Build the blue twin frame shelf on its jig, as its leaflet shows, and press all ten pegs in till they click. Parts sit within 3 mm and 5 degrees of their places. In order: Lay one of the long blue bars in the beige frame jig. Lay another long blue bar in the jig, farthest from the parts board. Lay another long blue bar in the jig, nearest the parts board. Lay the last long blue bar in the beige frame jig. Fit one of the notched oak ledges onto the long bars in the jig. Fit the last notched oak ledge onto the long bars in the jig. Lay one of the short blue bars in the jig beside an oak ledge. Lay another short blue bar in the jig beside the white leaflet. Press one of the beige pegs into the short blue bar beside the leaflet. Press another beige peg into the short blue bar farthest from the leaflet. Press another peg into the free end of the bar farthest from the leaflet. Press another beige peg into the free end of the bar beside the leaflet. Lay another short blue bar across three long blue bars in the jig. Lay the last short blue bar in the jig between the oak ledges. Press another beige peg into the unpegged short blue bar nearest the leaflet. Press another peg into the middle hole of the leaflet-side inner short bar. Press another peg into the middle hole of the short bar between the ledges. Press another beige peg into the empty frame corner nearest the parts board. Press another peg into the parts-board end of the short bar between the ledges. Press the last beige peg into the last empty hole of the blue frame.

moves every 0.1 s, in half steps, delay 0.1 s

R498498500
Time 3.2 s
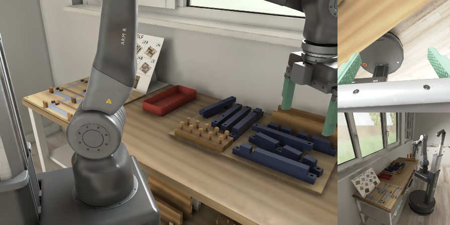C527 R571577388500600500532500405110e487482403

B499501504
B498504514
B496509529
B494513542
B492516553
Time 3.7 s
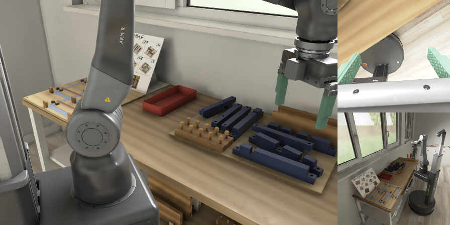C527 R568577404500600500542500409110e484482409

B491519562
B490520569
B489521572
B489521572
B490520569
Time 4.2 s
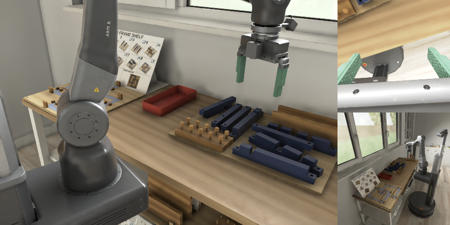C527 R554577440500600500562500422110e470482426

R498500500 B491519563
B492516555
B493513544
B495509531
B498505517
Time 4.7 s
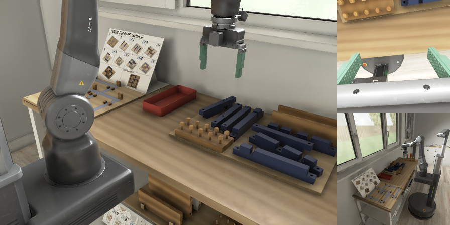C527 R536577467500600500576500435110e457482436

hold
hold
hold
hold
hold
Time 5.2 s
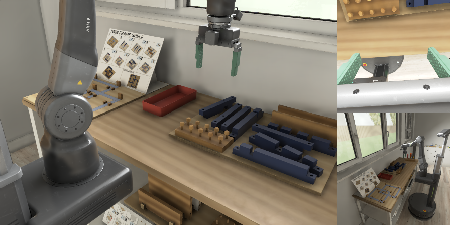C527 R536577467500600500577500436110e457482437

R502484500500498500500
R510470498500492500460
R524474496500484500460
R540490496500474500460
R550510496500468500500
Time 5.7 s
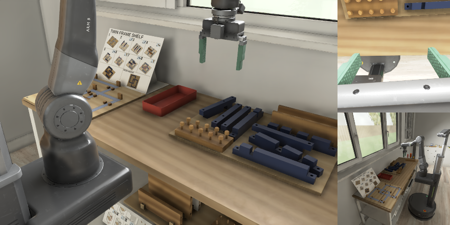C527 R543573467500600500586500448087e460483438

R554524496500466500460
R554532496500466500462
R556536496500466498500
R556538496500464498500
R554540496500464498500
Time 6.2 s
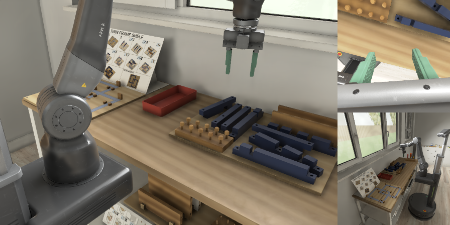C527 R559583466499600500598500480038e475489443

R554542496500466498500
R554540496500466500500
R554540494500464500500
R554540496500464498500
R552540496500466498500
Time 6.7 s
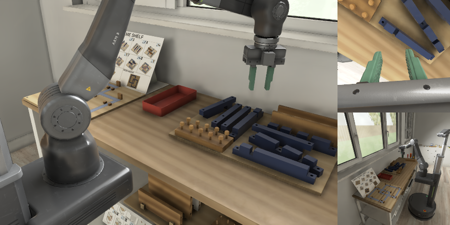C527 R575595465500600500599500513038e490498447

R552540496500466500500
R554540496500464500500
R554540496500464498500
R554542494502466498500
R552546496502466498500
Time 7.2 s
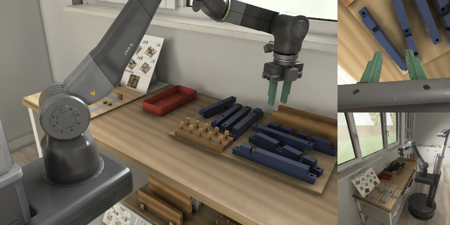C527 R591607464499600500589500546038e505510450

R548546498500470498500
R540544498500474498500
R526536496500482500500
R512528498500490500500
R502514500
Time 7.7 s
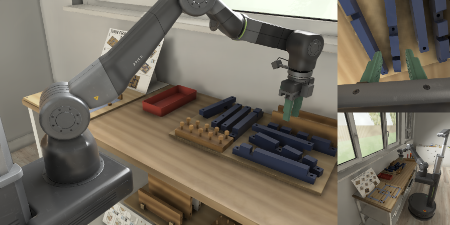C527 R599617464499600500579501561038e515521451

hold
hold
R498498500
hold
hold
R496496500
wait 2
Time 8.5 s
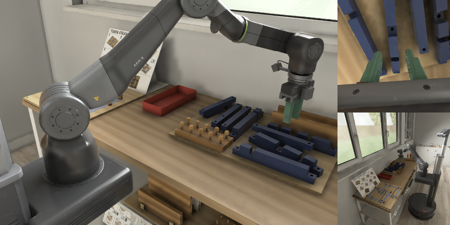C527 R599617464500600500579500561038e515522451

hold
R500510494
R502522488
R500536488
R498548494500498498500
R498562498
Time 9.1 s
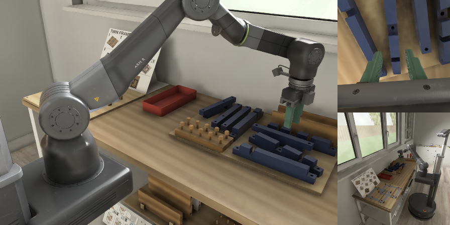C527 R599624462500600500579500561038e517525451

R498568500500500500500
R498558500
R498538500
R498518498
hold
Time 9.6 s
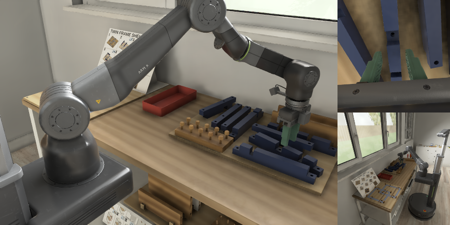C527 R600639462500600500579500561038e521531452

hold
hold
R496510502
R496522502
R498530502
R498532500
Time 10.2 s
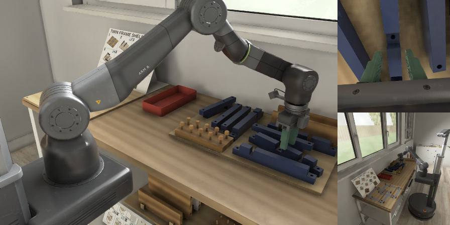C527 R600643462500600500579500561038e522534453

R498526500
R498520500
R498510500
hold
hold
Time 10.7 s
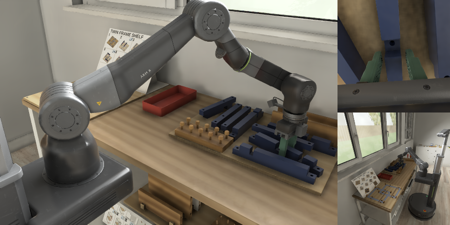C527 R600648462500600500579500561038e524536453

R496496500500500500462
hold
hold
R498498500
hold
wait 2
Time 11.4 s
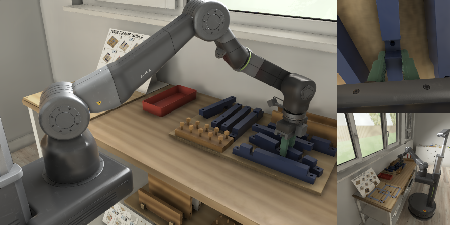C527 R599648462500600500579500561024e524536453

hold
R496476502
R492452504500502498500
R476430516500506498500
R458420530500508500500
R440428544500510500500
R426446554502514500500
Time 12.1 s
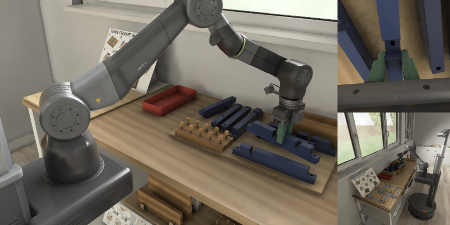C527 R593633467501600500582499558024e514522455

R418466562502518502500
R414478564502518502500
R412490566500518500500
R410496566500518500500
R410500566502518500500
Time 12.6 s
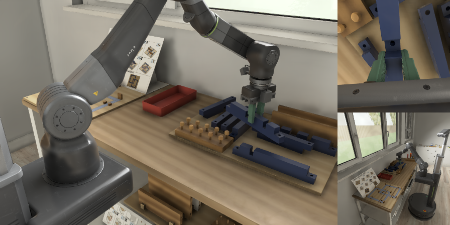C527 R568627486501600501591499541024e498510462

R412500566502518500500
R412500566502518502500
R412500566502516502500
R412500564502516500500
R412500564500518500500
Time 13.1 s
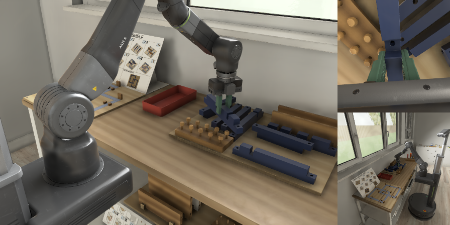C527 R544628504501600502597499525024e484505470

R412500566500518500500
R412502566502518500500
R412502564502518502500
R412500564502518502500
R414500566502518500500
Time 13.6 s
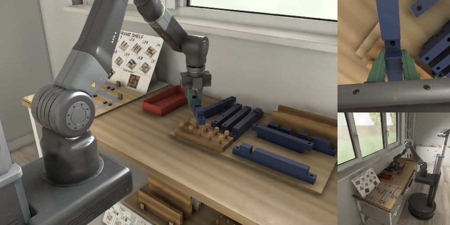C527 R522629520501600502600499510024e471502479

R414500564502518500500
R412502564502518502500
R412502564502516502500
R414500564502516500500
R414500564502518500500
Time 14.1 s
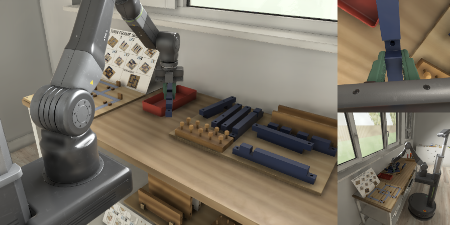C527 R495629540502600503600499491024e457503486

R414500564502518500500
R414502564502518500500
R414500564502518502500
R414500564502518502500
R414500564502518500500
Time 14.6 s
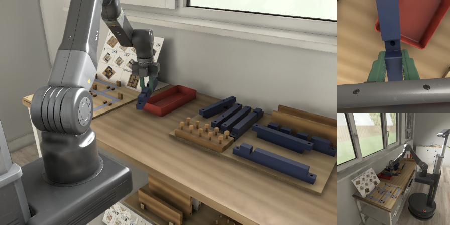C527 R473630557502600503597499475024e444507495

R414500564502516500500
R414500564502516500500
R416500562502518500500
R414500562502518502500
R414500564502518502500
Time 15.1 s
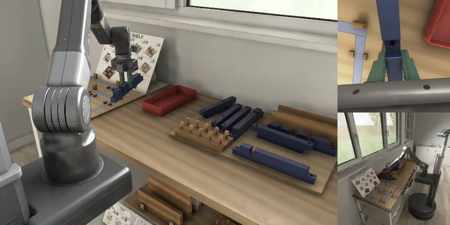C527 R447631576503600504590499457024e431515503

R414500564502518500500
R414502562502518500500
R416504562502516500500
R416506562502516500500
R420510560502516500500
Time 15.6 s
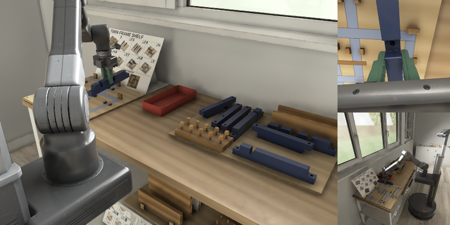C527 R423633594504600504582499443024e418528512

R428514554502516502500
R448518538502512502500
R470518520502506500500
R488508508
hold
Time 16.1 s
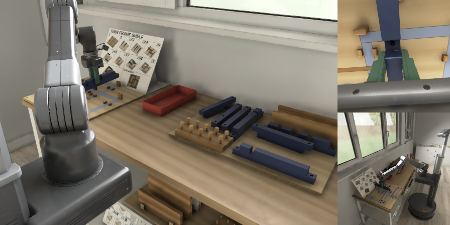C527 R410638604504600504576500435024e411539517

hold
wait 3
R502496496
R502496494
hold
hold
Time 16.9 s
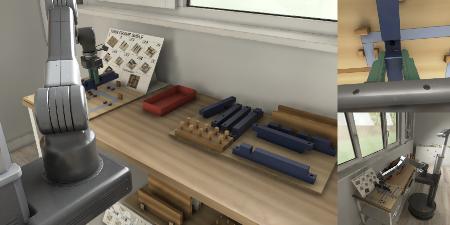C527 R410637603504600504576500436024e411539517

hold
R502498496
R504500492
R502506494
R500514496
R498514496
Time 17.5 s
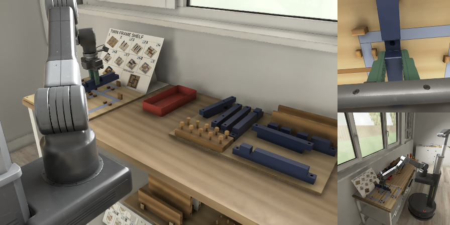C527 R411640603504600504576500436024e411539517

R496506494
R496502492
R496502492
R498504494498500502500
R498510496496500504500
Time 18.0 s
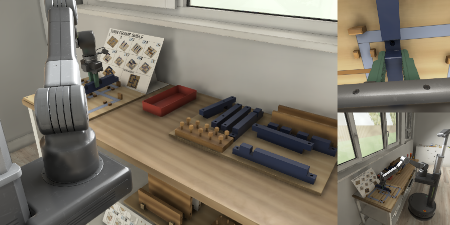C527 R410642602503600504576500435024e411540517

R500516498496500504500
R502522498494500504500
R502522500496500504500
R502518500
R502512498
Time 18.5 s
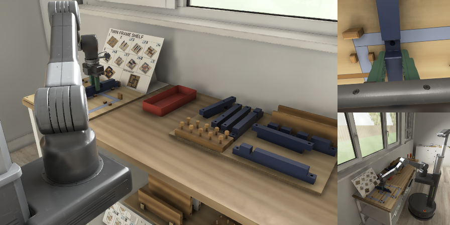C527 R410648602500600500576500436024e412545520

R500506498
hold
hold
R500500498500500500510
hold
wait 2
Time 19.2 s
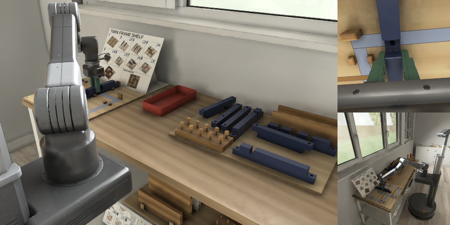C527 R410648602500600500576500435032e412546520

hold
hold
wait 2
R500478496
R502454496
R506432494
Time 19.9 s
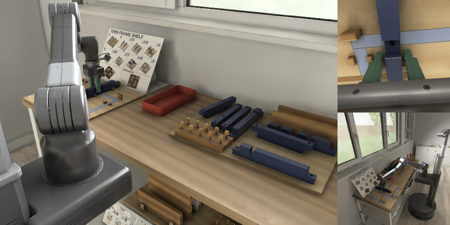C527 R411644602500600500576500435034e412543519

R516424488
R542432476
R570448462
R588466452
R592480448
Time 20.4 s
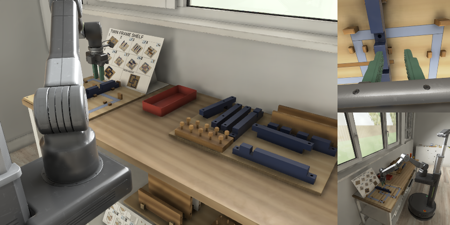C527 R425629595500600500576500435034e420528512

R592490448
R594494450
R594498450
R594500448
R594502448
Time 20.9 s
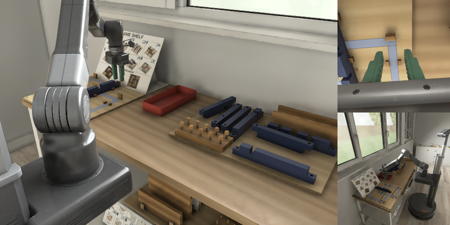C527 R448628583500600500576500435034e434518506

R594502448500498500500
R594502448
R594502448
R594502448
R594502448
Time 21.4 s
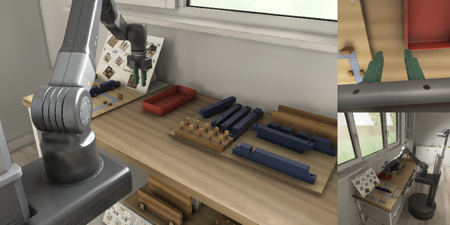C527 R474629570499600500577501436034e448514500

R594502448
R594502448
R594502450
R594502448
R594504448
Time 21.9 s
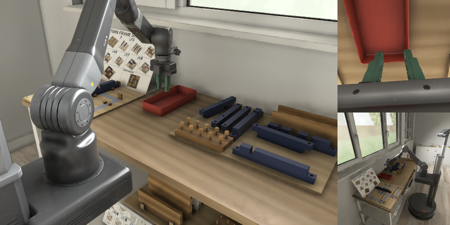C527 R503630555499600500577501436034e463513495

R594504448
R592502450
R592500450
R594502450500498498500
R594504448
